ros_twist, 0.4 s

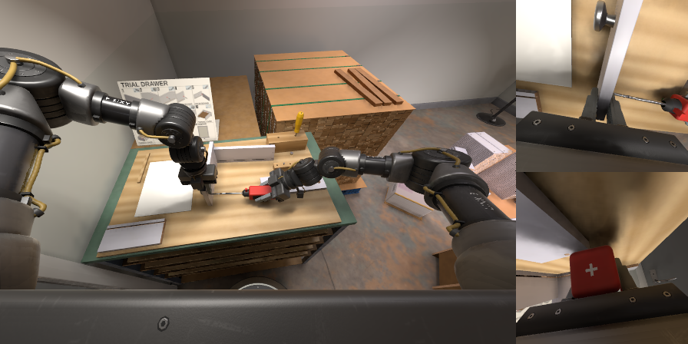R 467 -3 936, -3 78 -63, -100 -5 0, 42. L 459 191 975, -1 0 -100, 5 -100 0, 16. Base. Head 0 52. Camera 126 0 1515, 61 0 -79, 0 -100 0

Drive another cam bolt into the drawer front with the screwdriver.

right_twist: {linear: {x: 0.000, y: 0.007, z: 0.000}, angular: {x: 0.00, y: 0.00, z: 0.00}}
right_gripper: {position: 0.032}
left_twist: {linear: {x: 0.000, y: 0.000, z: 0.000}, angular: {x: 0.00, y: 0.00, z: 0.00}}
left_gripper: {position: 0.000}
cmd_vel: {linear: {x: 0.000, y: 0.000}, angular: {z: 0.000}}
head: {pan: 0.00, tilt: 0.00}
